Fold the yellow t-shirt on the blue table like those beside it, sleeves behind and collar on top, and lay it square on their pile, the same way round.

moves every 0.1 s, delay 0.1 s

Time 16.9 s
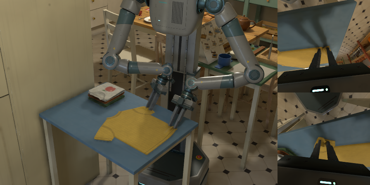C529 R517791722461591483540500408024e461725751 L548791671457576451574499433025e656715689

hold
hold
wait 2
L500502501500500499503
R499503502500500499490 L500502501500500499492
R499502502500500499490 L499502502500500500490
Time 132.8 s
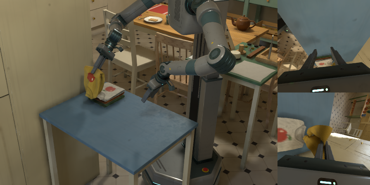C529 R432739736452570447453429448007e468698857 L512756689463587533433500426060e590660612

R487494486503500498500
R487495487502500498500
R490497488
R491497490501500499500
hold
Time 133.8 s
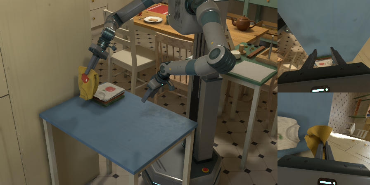C529 R425737728455574450450433445007e462693846 L512756689463587533433500426060e590660612

hold
hold
hold
hold
hold
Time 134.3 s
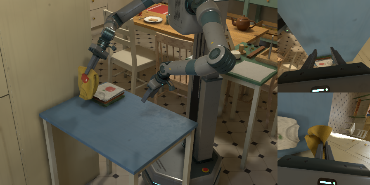C529 R425737728455574450450433445007e462693846 L512756689463587533433500426060e590660612

hold
R497497498 L498499501500500500503
R493496494499500501500 L496499501501500500506
R490494489498500501500e495496489 L493499500501500501500
R488493486498500502500e494495487 L491500500501500501505
R486492484498500502500 L489500500501500502500
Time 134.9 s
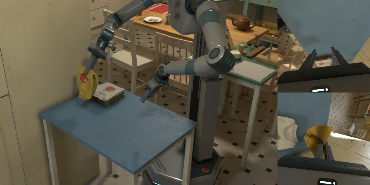C529 R423736726455574450451432445007e462693845 L511756689463586534433500426066e590660612

R484491482498500502500 L488500500501500502507
R482490481497500502500 L486500499501500502500
R480489479497500502500 L485500499502500502507
R479489477497500503500 L483500499502500502500
R478489475497500503500e494493475 L482500498502500502508e487500500
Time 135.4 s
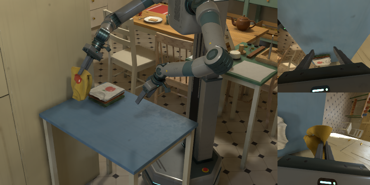C529 R415733718453571448452429448007e460691838 L505756689461585536433500426085e587661612

R477489474497500503500e494492474 L481500498502500502500
R475488473497500503500e494491473 L480500498502500503508
R475489472497500503500e496492471 L480500498502500503500
R474489472496500503500e497492470 L479500498502500503508
R474489471496500503500e497491469 L478500498502500503500
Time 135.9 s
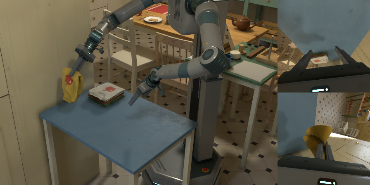C529 R405729706450567445455426450007e457688827 L497757687458582539433500426101e582661612

R474490471497500503500 L479500498502500503508
R474491471497500503500 L479500498
R474491472 L479500498502500503507
R475492473497501502500 L480500498
R476492474 L481501498502500503504
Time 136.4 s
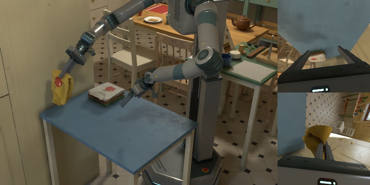C529 R393725693448563442458422453007e456684813 L487757686455579541433500426124e577662613

R478494475498500502500e502485464 L482500499
R479494476498500502500e502484465 L483500499502500502500
R480494478498500502500e503484465 L484499499501500502500
R481495480498500502500e505486466 L486500499501499502500
R483494482498500502500e506486467 L488499500501499502500
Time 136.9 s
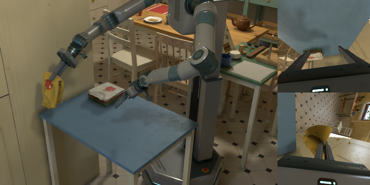C529 R383723682446560441459420456007e457678799 L479758685453576544433500426128e572663614

R485495484 L489499500
R488495487 L491499500501500502500
R490496489499501501500 L493499500
R494497494
R498497498499500501500 L499499502
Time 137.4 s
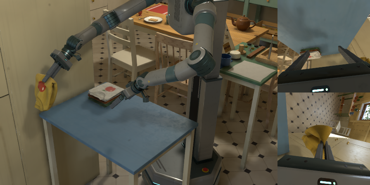C529 R375722674446558440461419457007e459673787 L474758684450575544433500426128e569664615

hold
hold
hold
hold
hold
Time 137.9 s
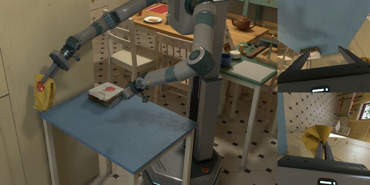C529 R375722673445558439461418457007e459672785 L474758684450574544433500426128e569664615

hold
R503498502
hold
hold
hold
